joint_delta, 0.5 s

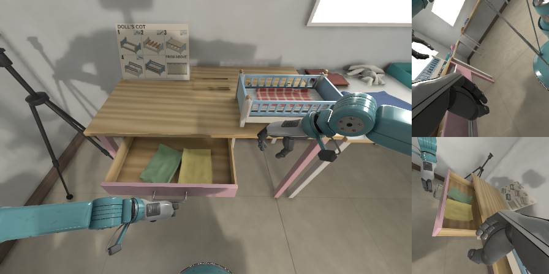R joints 77 64 -75 119 76 -53 5, 469 -204 902, 0 0 -100, 64 76 0, 34, tips 15 22 124, 21 71 125, 4 72 125. L joints 53 57 -96 120 23 -27 4, 343 138 703, 26 0 -97, -17 98 -5, 4, tips 15 -37 125, 21 -56 125, 4 -57 125. Torso joints 260. Base. Head 0 49. Camera 165 0 1312, 66 0 -75, 0 -100 0

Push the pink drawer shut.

R500499500498501500499501t500500500i500500500m500501500 L541483482465554518474501t500500500i500500500m500500500 B500500500
